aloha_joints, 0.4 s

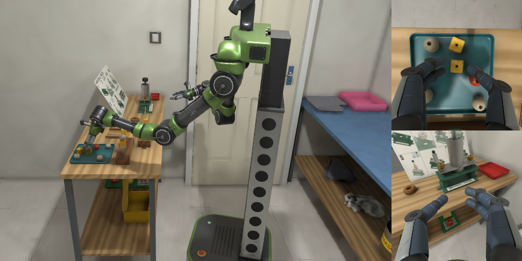R joints 62 7 101 77 -99 29, 502 -555 121, 93 -14 -34, -15 -99 0, 32, tips 0 -26 146, 12 24 147, -12 24 147. L joints -4 38 65 35 -72 93, 785 123 53, 40 8 -91, 17 -98 -1, 40, tips 0 29 145, 12 -28 147, -12 -28 147. Torso joints 554. Base. Camera -45 1581 904, 16 -89 -42, -98 -20 4
[-0.073, 0.657, 1.128, 0.605, -1.261, 1.631, 0.32, 0.000, 0.029, 0.145, 0.012, -0.028, 0.147, -0.012, -0.028, 0.147, 1.074, 0.130, 1.755, 1.340, -1.728, 0.512, 0.25, 0.000, -0.026, 0.146, 0.012, 0.024, 0.147, -0.012, 0.024, 0.147, 0.554, 0.000, 0.000, 0.000]

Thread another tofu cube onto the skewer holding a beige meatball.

[-0.070, 0.651, 1.066, 0.632, -1.213, 1.576, 0.32, 0.000, 0.028, 0.145, 0.012, -0.028, 0.147, -0.012, -0.028, 0.147, 1.074, 0.130, 1.755, 1.340, -1.728, 0.512, 0.26, 0.000, -0.026, 0.146, 0.012, 0.024, 0.147, -0.012, 0.024, 0.147, 0.554, 0.000, 0.000, 0.000]
